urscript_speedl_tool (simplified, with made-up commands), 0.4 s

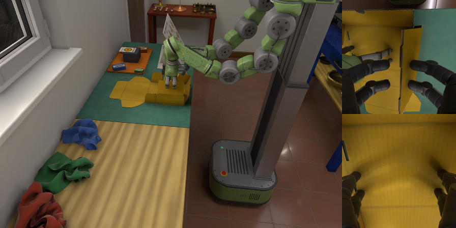R 13 862 1339, -1 100 0, -11 0 -99, 126, tips 18 -72 147, 18 73 146, -18 73 147, -18 -73 147. L 19 745 1209, 1 98 20, -11 20 -97, 29, tips 19 23 131, 18 -22 130, -18 -22 131, -18 23 131. Base. Camera 877, 1 62 78, 100 -2 0

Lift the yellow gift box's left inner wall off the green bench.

right: speedl(in_tool([0.001, 0.002, -0.001, 0.00, 0.00, 0.00]), a=5)
right: rq_move(24)
right: set_thumb([0.000, 0.000, 0.000])
right: set_index([0.000, 0.000, 0.000])
right: set_middle([0.000, 0.000, 0.000])
right: set_ring([0.000, -0.001, 0.003])
left: speedl(in_tool([-0.087, 0.068, -0.034, 0.05, -0.29, 0.01]), a=5)
left: rq_move(198)
left: set_thumb([0.000, 0.000, 0.000])
left: set_index([0.000, 0.000, 0.000])
left: set_middle([0.000, 0.000, 0.000])
left: set_ring([0.000, 0.000, 0.000])
set_base([0.000, 0.000, 0.000])
